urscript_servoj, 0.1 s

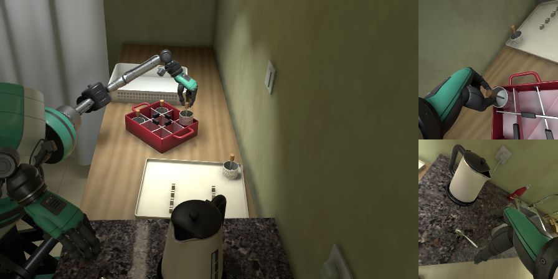R joints 136 59 -67 105 -91 105 -135, 500 -238 310, 0 0 -100, 100 0 0, 96, tips 15 -12 123, 21 106 124, 4 106 125, -13 107 122, -28 104 102. L joints -26 85 79 66 90 -87 -28, 444 683 160, 1 1 -100, -100 -1 -1, 5, tips 15 -32 124, 16 -60 125, 7 -45 63, -10 -43 56, -22 -42 51. Torso joints 105. Base. Camera 880 -678 960, -19 80 -56, 96 28 8
servoj([2.3731, 1.0264, -1.1735, 1.8367, -1.5927, 1.8389, -2.3530]) # right
rq_move(0) # right
set_thumb([0.015, -0.012, 0.123]) # right
set_index([0.021, 0.106, 0.124]) # right
set_middle([0.004, 0.106, 0.125]) # right
set_ring([-0.013, 0.107, 0.122]) # right
set_little([-0.028, 0.104, 0.102]) # right
servoj([-0.4557, 1.4897, 1.3867, 1.1599, 1.5716, -1.5139, -0.4920]) # left
rq_move(241) # left
set_thumb([0.015, -0.032, 0.124]) # left
set_index([0.016, -0.060, 0.125]) # left
set_middle([0.007, -0.045, 0.063]) # left
set_ring([-0.010, -0.043, 0.056]) # left
set_little([-0.022, -0.042, 0.051]) # left
set_torso([0.105])
set_base([0.000, 0.000, 0.0000])

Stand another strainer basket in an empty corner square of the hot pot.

servoj([2.3715, 1.0281, -1.1739, 1.8382, -1.5928, 1.8376, -2.3532]) # right
servoj([-0.5371, 1.4378, 1.3894, 1.2101, 1.6020, -1.4410, -0.4952]) # left
rq_move(255) # left
set_thumb([0.016, -0.045, 0.120]) # left
set_index([0.018, -0.049, 0.122]) # left
set_middle([0.006, -0.045, 0.062]) # left
set_little([-0.021, -0.041, 0.052]) # left
